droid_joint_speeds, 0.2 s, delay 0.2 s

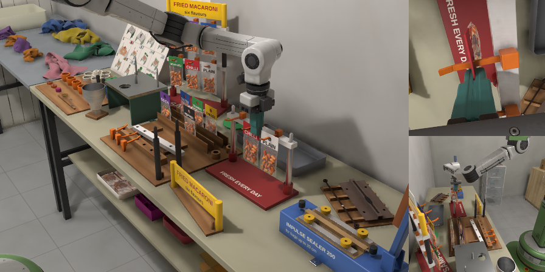R joints -20 60 87 83 -59 -89 17, 772 -229 197, 0 0 -100, 98 20 0, 1. Torso joints 592. Base. Camera 41 -1386 882, 39 80 -46, 90 -44 -2

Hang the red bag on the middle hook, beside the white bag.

[0.00, 0.00, 0.00, 0.00, 0.00, 0.00, 0.00, 0.83, 0.000, 0.000, 0.000, 0.00]
